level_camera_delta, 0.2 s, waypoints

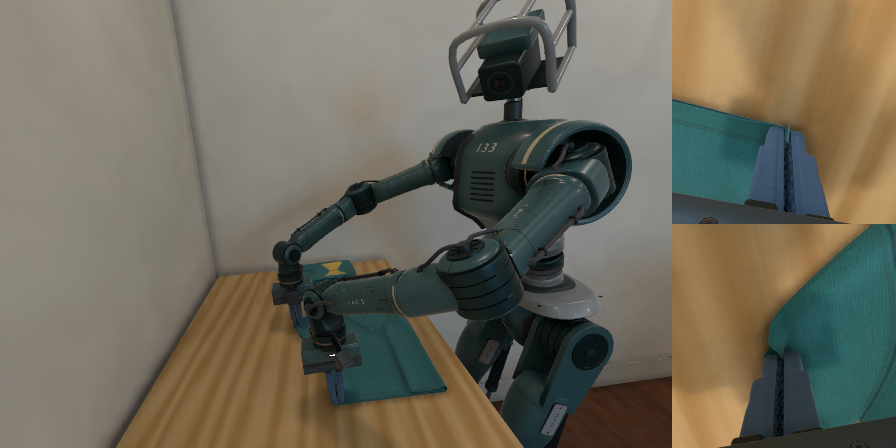R -146 495 906, 4 100 2, 99 -4 10, 3. L -35 496 603, 5 100 -1, -99 4 -10, 3. Base. Camera 510, -2 23 97, 100 7 0

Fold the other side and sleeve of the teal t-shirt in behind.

R502497501500501501497 L501500500500500501502 B500500500
